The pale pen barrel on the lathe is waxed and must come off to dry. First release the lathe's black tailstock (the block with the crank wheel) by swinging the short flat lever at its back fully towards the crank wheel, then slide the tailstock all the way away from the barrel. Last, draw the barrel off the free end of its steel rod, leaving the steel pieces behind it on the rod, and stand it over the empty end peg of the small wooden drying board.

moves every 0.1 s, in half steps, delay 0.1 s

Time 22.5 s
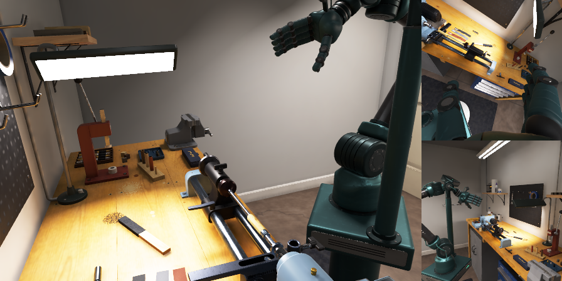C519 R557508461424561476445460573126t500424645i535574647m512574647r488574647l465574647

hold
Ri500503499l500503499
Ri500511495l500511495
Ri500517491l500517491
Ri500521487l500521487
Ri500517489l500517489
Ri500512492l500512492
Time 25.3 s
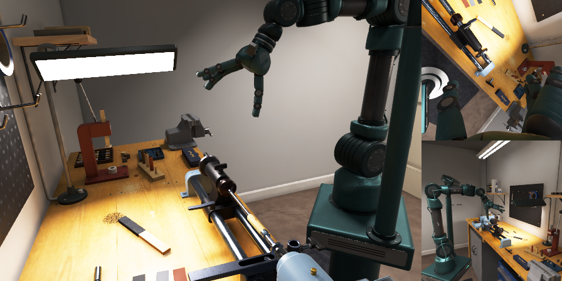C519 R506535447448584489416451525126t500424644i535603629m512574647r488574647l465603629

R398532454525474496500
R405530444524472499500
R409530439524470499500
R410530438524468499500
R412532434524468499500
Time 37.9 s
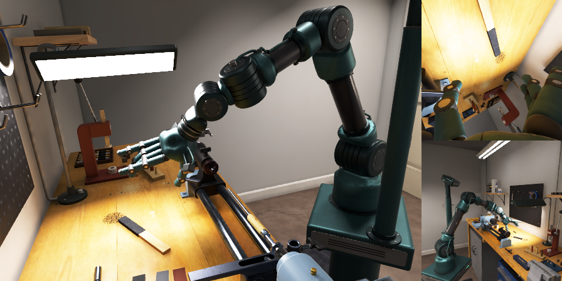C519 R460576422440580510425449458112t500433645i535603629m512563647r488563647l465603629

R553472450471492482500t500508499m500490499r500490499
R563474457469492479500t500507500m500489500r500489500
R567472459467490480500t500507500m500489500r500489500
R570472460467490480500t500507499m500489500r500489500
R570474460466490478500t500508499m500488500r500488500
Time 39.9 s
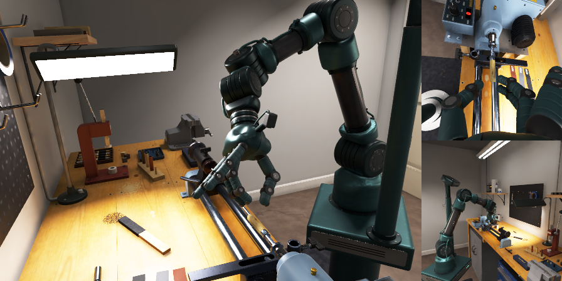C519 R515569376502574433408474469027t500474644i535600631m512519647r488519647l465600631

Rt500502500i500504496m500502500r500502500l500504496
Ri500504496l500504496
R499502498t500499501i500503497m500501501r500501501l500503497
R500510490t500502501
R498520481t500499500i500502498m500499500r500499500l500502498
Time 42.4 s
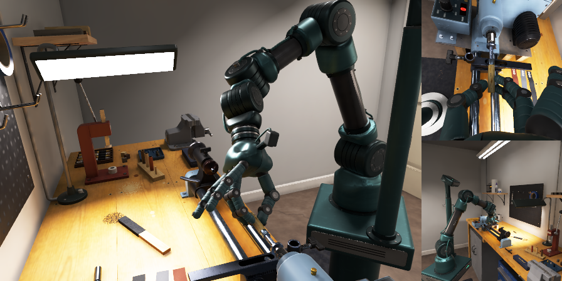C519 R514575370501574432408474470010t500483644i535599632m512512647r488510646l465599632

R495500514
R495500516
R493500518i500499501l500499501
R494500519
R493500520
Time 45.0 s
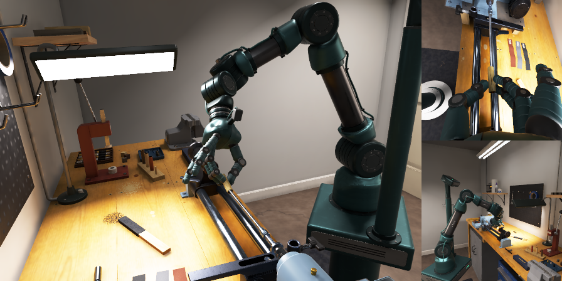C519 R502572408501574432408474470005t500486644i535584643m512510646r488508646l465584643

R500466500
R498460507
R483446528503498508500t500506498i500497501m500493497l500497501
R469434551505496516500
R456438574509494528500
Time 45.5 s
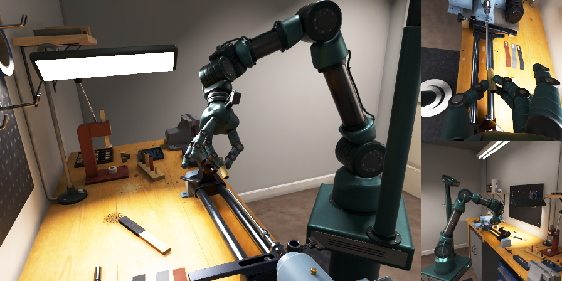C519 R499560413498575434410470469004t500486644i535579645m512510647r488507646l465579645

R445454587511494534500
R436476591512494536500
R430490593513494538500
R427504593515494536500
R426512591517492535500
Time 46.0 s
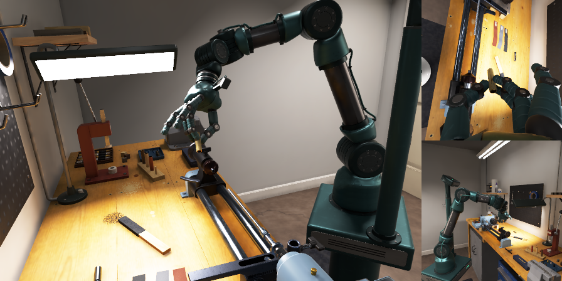C519 R483554435478578441425448460004t500486644i535579645m512509647r488507646l465579645

R426524588520492533500
R431532585523492530500
R434536585526492531500
R436538581529492528500
R442536576532492526500
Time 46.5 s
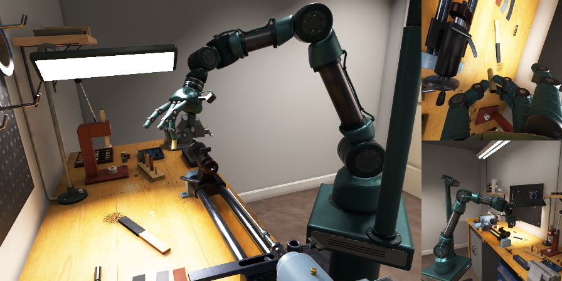C519 R467560455463579452442440446004t500486644i535579645m512509647r488507646l465579645

R448536570534490522500
R457530563536488518500
R462526556538488514500
R467524553540488510500
R469524551539488508500
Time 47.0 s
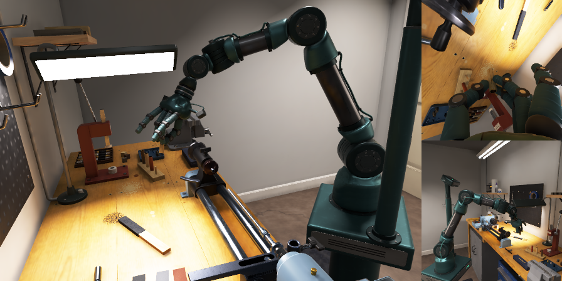C519 R455569473453585474458453422004t500486644i535579645m512509647r488507646l465579645

R470524550539488508500
R470526550539488508500
R472530546536488508500
R476532538530490507500
R487530522520494503500
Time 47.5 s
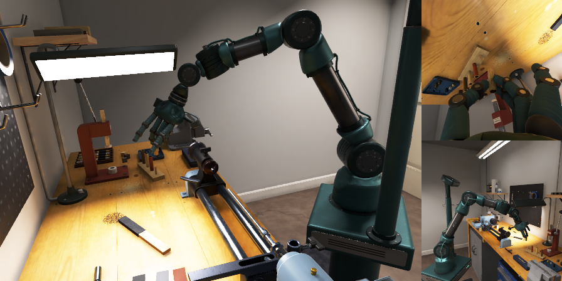C519 R448575485450586495470477407004t500486644i535579645m512509647r488507646l465579645

R494528509
R498518501
R499508498
Ri500499500m500492497r500497500l500499500
hold
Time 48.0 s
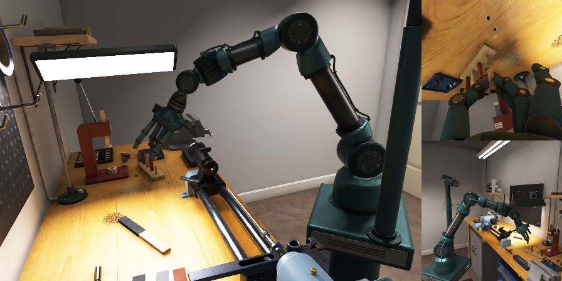C519 R447579487450586498471481406004t500486644i535578645m512509647r488507646l465578645

hold
R497504500502502496500
R493510498502502489500
R489516496504502482500
R488518497504502479500
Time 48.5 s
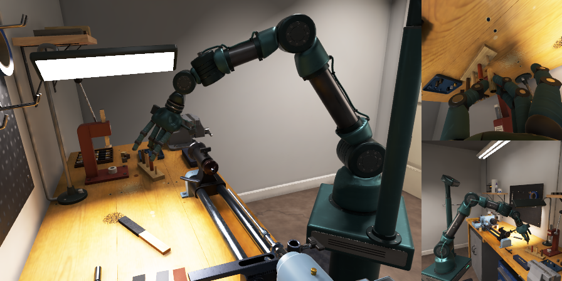C519 R446581486455589500469484406004t500486644i535577645m512509647r488507647l465577645

R489518498504502482500
R492518499502502489500
R497510500501500494500
hold
hold
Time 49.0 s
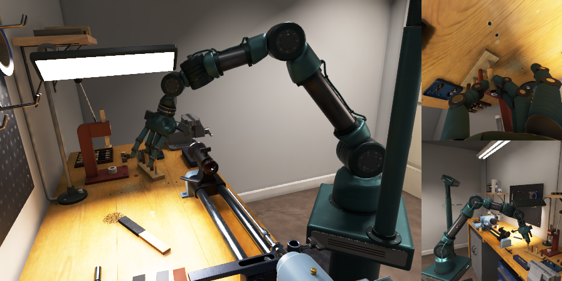C519 R444584486464593501467489406004t500486644i535577645m512509647r488507647l465577645

hold
R500502500500500503500
R502506499498498504500
R503508500498498504500
R503510500
R500510500
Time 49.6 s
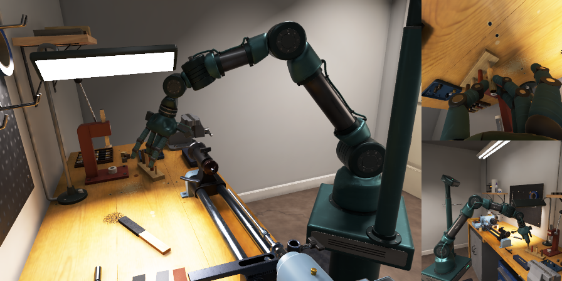C519 R445586486462592500468487406004t500486644i535577645m512509647r488507647l465577645

R500510500
R500510500
R500510500
R500512500
R500512500
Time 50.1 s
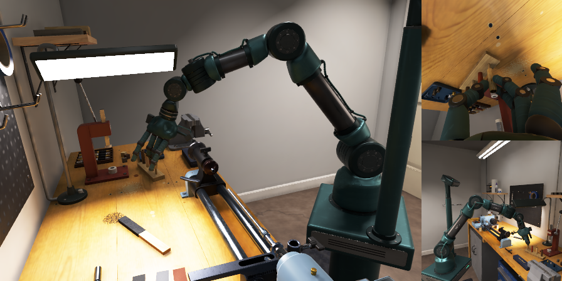C519 R445588486462592500468487406004t500486644i535577645m512509647r488507647l465577645

R500514500
R500512500
R500512500
R500512500
R500514500
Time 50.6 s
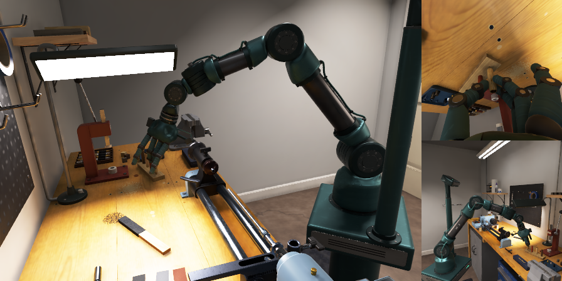C519 R445591486462592500468487406004t500486644i535577645m512509647r488507647l465577645

R500512500
R500512500
R500512500
R500510500
R500500500
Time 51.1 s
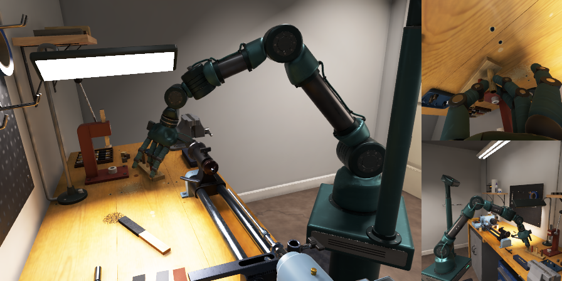C519 R444594486461592500468487406004t500486644i535577645m512509647r488507647l465577645

hold
hold
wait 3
Rt500504499m500493497r500497498
Rt500502500m500497499r500499500
Rt500499500m500501500r500501500
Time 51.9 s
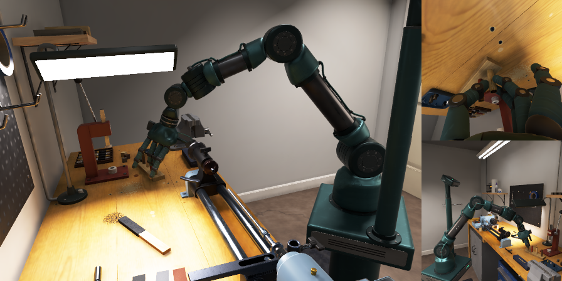C519 R444594486462592500468487406004t500486644i535577645m512509647r488507646l465577645

hold
Rm500501500r500501500
Rt500499500m500501500r500501500
Rt500497500i500502499m500503500r500503500l500502499
Rt500493500i500507497m500508500r500509500l500507497
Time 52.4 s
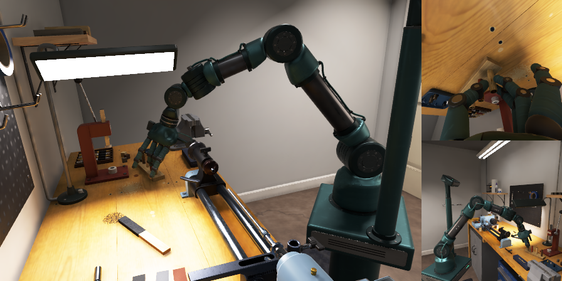C519 R444594486462592500468487406007t500484644i535577645m512511647r488509647l465577645

Rt500489500i500513493m500511500r500514500l500513493
Rt500492500i500518490m500508500r500511500l500518490
Rt500495500i500516490l500516490
Rt500499500i500511492r500502500l500511492
R500498500i500506495l500506495
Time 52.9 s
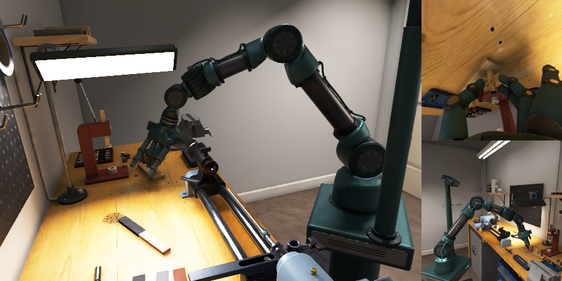C519 R444594486462592500468487406027t500476644i535597634m512521647r488521647l465597634

R500482500
R503462500500500503500t500499500i500504496m500501500r500501500l500504496
R511448504498500507500t500496500i500502498m500505500r500505500l500502498
R522450509494500515500t500492500i500502498m500508500r500508500l500502498
R535456516491500524500t500490500i500503497m500510500r500510500l500503497
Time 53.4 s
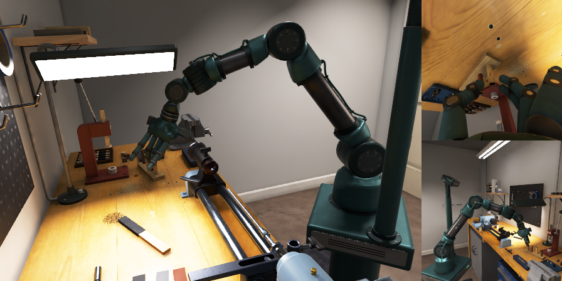C519 R446586486459591499468485406031t500474644i535600632m512524647r488524647l465600631

R547464519487500532500r500508500
R556468521485500536500t500494500
R557468522485500536500
R554470522485500534500i500502498l500502498
R548472521485500534500
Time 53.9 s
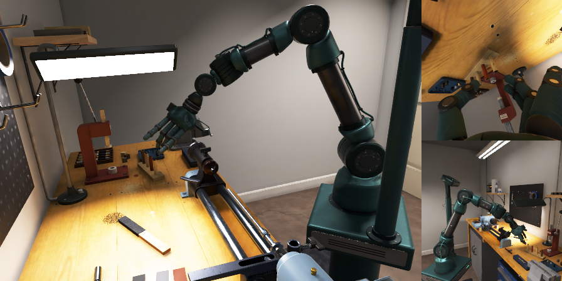C519 R457577491435576490475467409049t500466644i535600631m512532647r488533647l465600631

R540478517488498527500i500504496l500504496
R530484513492498519500i500504496l500504496
R515492506496500511500i500503497l500503497
hold
hold
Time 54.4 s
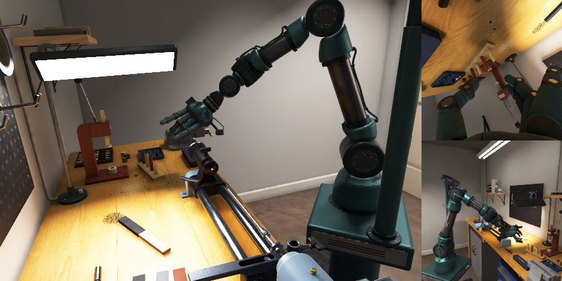C519 R465573494423562485482456412049t500465644i535599632m512532647r488533647l465599632

R500500500i500503498l500503498
hold
Ri500504496l500504496
Ri500502498l500502498
hold
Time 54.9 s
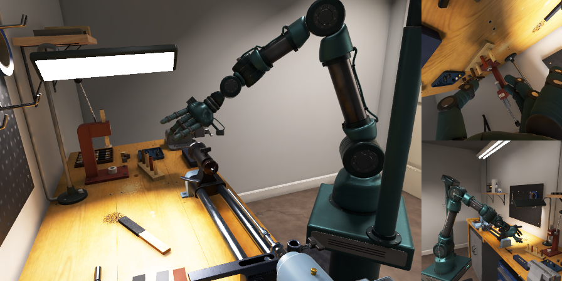C519 R465573494423562485482456412049t500465644i535602630m512532647r488533647l465602630

hold
hold
hold
hold
hold
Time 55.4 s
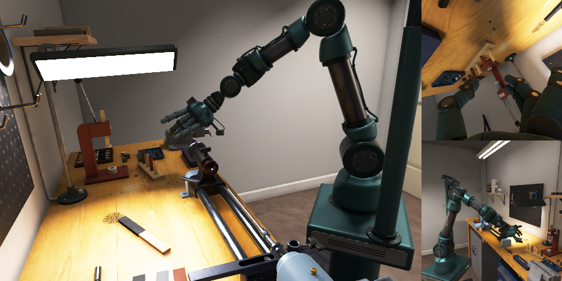C519 R465573494423562485482456412049t500465644i535602629m512532647r488533647l465603629

hold
hold
hold
hold
hold
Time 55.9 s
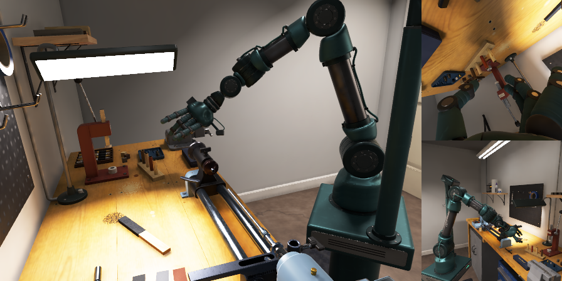C519 R465573494423562485482456412049t500465644i535602629m512532647r488533647l465603629

done
